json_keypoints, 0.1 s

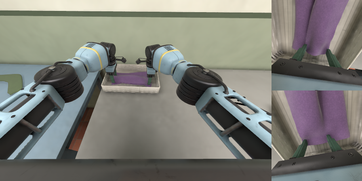R 685 -97 29, 0 0 -100, 100 -5 0, 66. L 697 157 37, 0 1 -100, -100 5 0, 66. Base. Head 0 50. Camera 198 0 484, 64 0 -77, 0 -100 0
{"right": {"points": [684.9, -96.9, 149.3, 641.8, -94.3, 29.4, 727.6, -98.7, 29.2]}, "left": {"points": [696.9, 156.8, 156.7, 654.1, 159.5, 36.6, 740.3, 155.3, 36.7]}, "base": [0.0, 0.0, 0.000], "head": [-0.001, 0.873]}

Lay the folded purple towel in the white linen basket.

{"right": {"points": [684.3, -97.5, 146.4, 640.8, -95.3, 26.5, 727.0, -99.7, 26.2]}, "left": {"points": [696.9, 157.2, 154.8, 654.0, 159.9, 34.7, 740.2, 155.8, 34.8]}, "base": [0.1, 0.1, 0.000]}
